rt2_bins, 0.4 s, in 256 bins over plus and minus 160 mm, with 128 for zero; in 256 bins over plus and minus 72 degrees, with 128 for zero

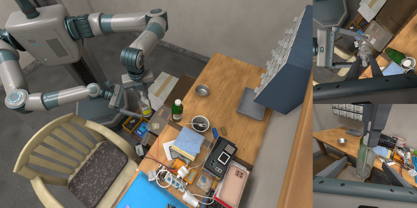R 541 465 146, 31 85 -42, 94 -34 0, 128. L 548 480 230, 0 0 -100, -3 100 0, 30. Camera 998 509 884, -51 4 -86, 20 98 -7

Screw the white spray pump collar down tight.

0 118 101 142 128 128 128 0 161 174 124 128 128 137 213
